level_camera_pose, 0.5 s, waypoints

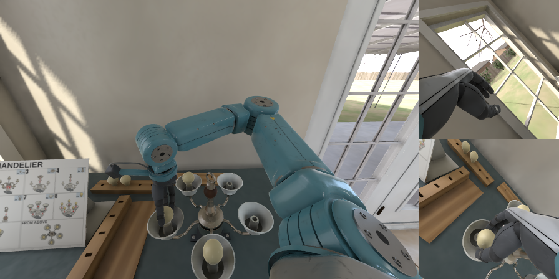R -124 350 265, 3 91 -42, -7 42 90, 52, tips 15 14 124, 21 80 126, 4 81 125. L -621 -159 -229, -47 82 33, 67 57 -47, 30, tips 16 -24 124, 21 -69 125, 4 -69 125. Base. Head -54 25. Camera 541, 0 42 91, 100 0 0
R469588316503591458493542590052t500500500i500500500m500500500 L345460193453582533567557453030t500500500i500500500m500500500 B500500500 E500500

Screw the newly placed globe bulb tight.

R469588316536591478423542548053t500499500i500501500
